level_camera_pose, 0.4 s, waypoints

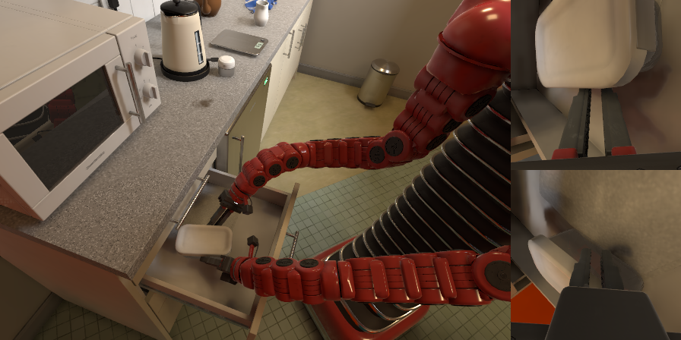R -68 809 444, -54 72 -43, 79 61 2, 11. L -71 811 336, -68 61 40, 67 74 2, 11. Camera 1466, 7 75 66, 100 -9 0
R483702361446572457579561502011 L482703334432561540567574502011

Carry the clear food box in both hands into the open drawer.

R483702362446572457579561502011 L483703334432561540568574502011
